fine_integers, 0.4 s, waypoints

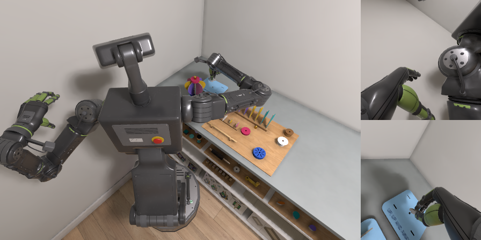R 505 -337 112, 1 1 -100, 94 -35 1, 0, tips 15 38 125, 24 53 125, 6 55 125, -10 41 63, -22 39 57. L 9 343 374, 69 14 -71, -73 17 -66, 96, tips 15 12 123, 21 -106 124, 4 -106 125, -13 -107 122, -28 -104 102. Base. Camera -441 -162 879, 61 3 -79, 0 -100 -4
50454,-33650,11238,-25821,-17868,-182,37,1519,3838,12473,2406,5281,12549,630,5469,12489,-970,4088,6267,-2163,3920,5650,897,34282,37360,-16085,18119,-4932,9600,1503,1200,12308,2110,-10568,12423,399,-10622,12529,-1254,-10690,12154,-2815,-10438,10221,0,0,0

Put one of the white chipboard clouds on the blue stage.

56411,-33064,11147,-28140,-14022,-116,0,1536,4131,12314,2342,5042,12465,616,5291,12405,-981,4017,6264,-2142,3919,5637,899,34248,37365,-16064,18215,-4856,9600,1499,1197,12309,2112,-10566,12424,399,-10619,12530,-1257,-10691,12154,-2816,-10436,10223,-12,-14,0
